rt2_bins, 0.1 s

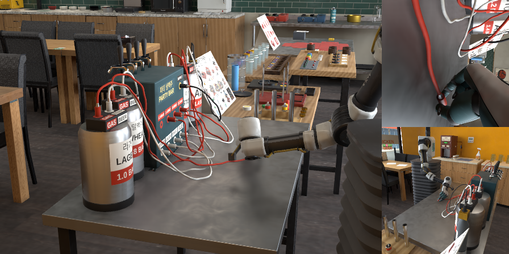R 351 -585 13, -56 -45 -70, 63 -78 0, 5, tips 15 33 125, 15 61 126, 6 43 74, -10 41 66, -22 39 59. Base. Camera 440 1071 630, 8 -95 -30, -100 -9 0

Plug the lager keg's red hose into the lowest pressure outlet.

0 128 128 128 128 128 128 255 128 134 126 129 123 126 128 128 126 128 128 126 128 129 127 128 128 128
